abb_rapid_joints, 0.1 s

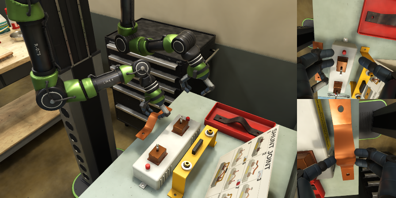R joints -58 -11 109 -33 -77 -120, 310 48 968, -2 1 -100, -100 -1 2, 34, tips 0 -28 128, 12 23 131, -12 24 130. L joints -7 -14 126 -8 -73 -168, 429 192 1058, 0 0 -100, 100 9 0, 48, tips 0 33 130, 12 -32 131, -12 -32 131. Torso joints 816. Base. Camera 755 -584 1683, -47 63 -62, 81 58 -2
T_ROB_R: MoveAbsJ [-58.4,-10.6,108.7,-32.8,-77.2,-120.4], vmax, fine, tool0;
T_ROB_R: g_MoveTo 34.2;
T_ROB_R: Set_thumb [0.0,-27.8,128.3];
T_ROB_R: Set_index [11.5,23.5,130.5];
T_ROB_R: Set_middle [-11.5,23.6,130.2];
T_ROB_L: MoveAbsJ [-7.3,-13.8,126.3,-8.5,-73.1,-167.7], vmax, fine, tool0;
T_ROB_L: g_MoveTo 48.2;
T_ROB_L: Set_thumb [0.0,33.1,129.6];
T_ROB_L: Set_index [11.5,-32.2,131.0];
T_ROB_L: Set_middle [-11.5,-32.1,130.9];
Set_torso [816.1];
Set_base [0.0,0.0,0.0];

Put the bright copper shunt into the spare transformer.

T_ROB_R: MoveAbsJ [-50.3,-8.7,115.4,-28.9,-80.5,-131.9], vmax, fine, tool0;
T_ROB_R: g_MoveTo 19.3;
T_ROB_R: Set_thumb [0.0,-14.9,122.8];
T_ROB_R: Set_index [11.5,11.5,125.5];
T_ROB_R: Set_middle [-11.5,13.9,125.7];
T_ROB_L: g_MoveTo 48.3;
T_ROB_L: Set_thumb [0.0,33.3,129.6];
T_ROB_L: Set_index [11.5,-32.3,131.0];
T_ROB_L: Set_middle [-11.5,-32.3,130.9];
Set_base [0.0,-0.1,0.0];
